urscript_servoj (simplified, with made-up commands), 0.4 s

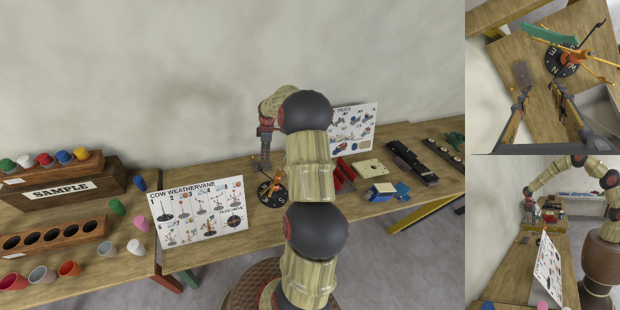R joints 19 28 20 79 -6 53 -78, 647 -232 998, -4 -7 -100, -89 45 0, 42. Torso joints 250. Base. Camera 55 162 1741, 63 -22 -74, -33 -94 0
servoj([0.3277, 0.4970, 0.3452, 1.3786, -0.1021, 0.9289, -1.3699])
rq_move(174)
set_torso([0.250])
set_base([0.000, 0.000, 0.0000])

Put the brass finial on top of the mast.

servoj([0.3569, 0.6780, 0.3263, 1.2109, 0.0491, 0.8864, -1.0260])
